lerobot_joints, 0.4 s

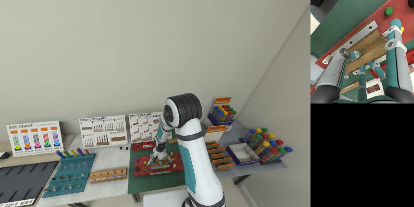R joints -15 33 131 1 16 15, 425 98 108, 0 0 -100, 100 -1 0, 21, tips 0 -18 146, 96 -32 143, 11 15 146, -11 15 146, -89 -29 145. Torso joints 756. Base. Camera 29 178 958, 80 -9 -60, -11 -99 0
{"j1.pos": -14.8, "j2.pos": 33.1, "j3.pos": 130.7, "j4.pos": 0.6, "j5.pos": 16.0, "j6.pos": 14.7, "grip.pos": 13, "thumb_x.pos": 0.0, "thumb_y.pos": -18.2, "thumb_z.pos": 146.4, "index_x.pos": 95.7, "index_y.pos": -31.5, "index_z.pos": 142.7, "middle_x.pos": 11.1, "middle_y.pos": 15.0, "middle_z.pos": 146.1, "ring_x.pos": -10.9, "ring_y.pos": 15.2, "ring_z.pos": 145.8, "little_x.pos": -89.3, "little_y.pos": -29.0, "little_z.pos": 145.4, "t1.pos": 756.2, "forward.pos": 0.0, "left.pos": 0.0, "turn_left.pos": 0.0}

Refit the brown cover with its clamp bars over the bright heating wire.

{"j1.pos": -14.8, "j2.pos": 34.7, "j3.pos": 130.3, "j4.pos": 0.7, "j5.pos": 14.8, "j6.pos": 14.7, "grip.pos": 4, "thumb_x.pos": 0.0, "thumb_y.pos": -1.9, "thumb_z.pos": 136.9, "index_x.pos": 99.6, "index_y.pos": -32.8, "index_z.pos": 139.9, "middle_x.pos": 6.7, "middle_y.pos": 1.3, "middle_z.pos": 139.0, "ring_x.pos": -6.8, "ring_y.pos": 2.3, "ring_z.pos": 138.9, "little_x.pos": -89.2, "little_y.pos": -29.0, "little_z.pos": 145.5, "t1.pos": 756.3, "forward.pos": -0.1, "left.pos": 0.2, "turn_left.pos": 0.0}
